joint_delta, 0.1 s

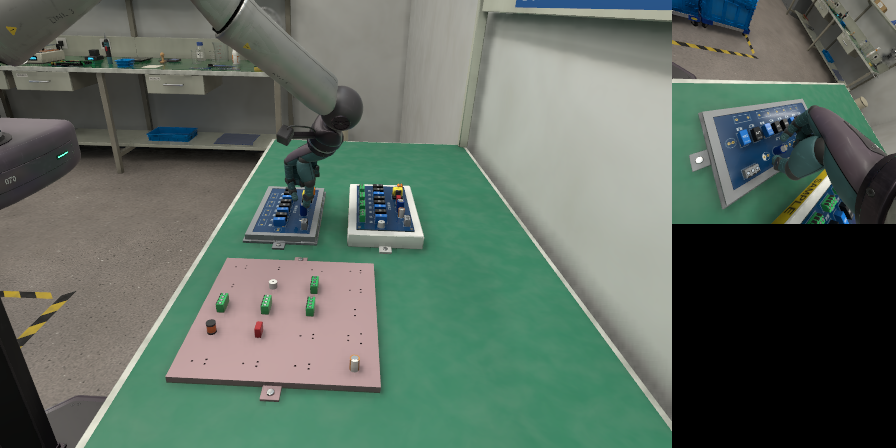R joints -10 66 17 65 20 66 -124, 530 264 52, 0 0 -100, -66 75 0, 14, tips 15 27 124, 15 68 125, 7 43 70, -10 41 62, -22 39 55. Torso joints 731. Base. Camera 646 -589 422, -4 89 -45, 100 6 2

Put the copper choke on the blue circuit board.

R576427491648567395506499t500500500i500499500m500500504r500500503l500500501 B500500500
